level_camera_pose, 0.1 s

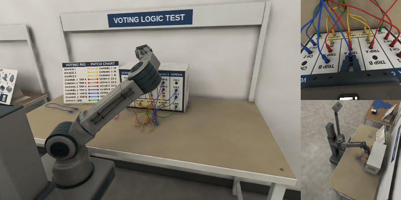R -15 340 1112, 13 86 50, -96 -1 27, 10. Base. Camera 544, -2 39 92, 100 4 0
R496585528513586550404499527010 B500500500

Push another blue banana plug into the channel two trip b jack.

R496585528513586550404499527027
